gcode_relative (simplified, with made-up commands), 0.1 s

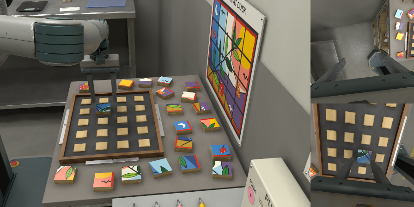R 478 -163 58, 1 0 -100, -100 2 -1, 64. L 526 341 312, 0 0 -100, 0 -100 0, 128. Base. Camera 568 -1169 673, 8 84 -54, 100 -10 0

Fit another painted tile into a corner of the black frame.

T1 G91 G1 X11.4 Y24.4 Z0.1 A0.0 B-0.4 C-3.0 S64.2
